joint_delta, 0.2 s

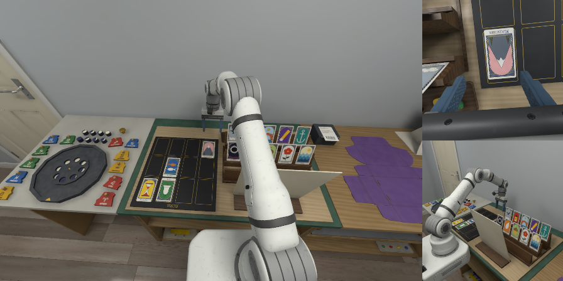R joints -12 56 67 4 71 14, 674 143 147, -25 2 -97, 7 100 0, 79. Torso joints 594. Base. Head 0 48. Camera 3 150 804, 67 0 -74, 0 -100 0

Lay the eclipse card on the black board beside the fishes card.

R513379658479395489500 B500500500 E501500
